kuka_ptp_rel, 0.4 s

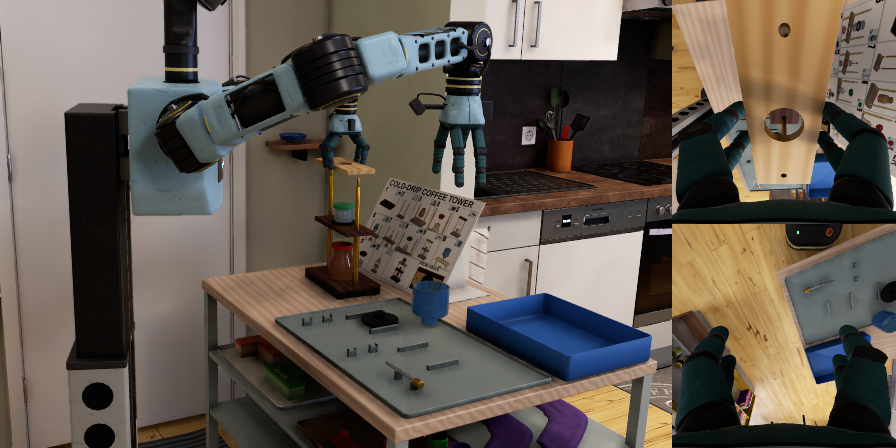R joints 122 40 -109 80 113 -97 -53, 524 -231 1282, 0 0 -100, 0 100 0, 112, tips 19 -66 131, 19 66 131, -19 66 131, -19 -66 131. L joints 88 73 -77 64 -96 99 5, 472 570 1170, 0 0 -100, 97 26 0, 74, tips 19 45 131, 19 -45 131, -19 -45 131, -19 45 131. Torso joints 854. Base. Camera 84 -1536 1509, 17 96 -23, 99 -17 3

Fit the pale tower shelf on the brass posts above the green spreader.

R: PTP_REL {A1 -0.06, A2 -0.06, A3 -0.01, A4 -0.16, A5 -0.01, A6 0.00, A7 -0.10}
L: PTP_REL {A1 -2.87, A2 0.36, A3 -0.63, A4 0.49, A5 0.84, A6 -3.32, A7 0.26}
L: GRIP(59.3)
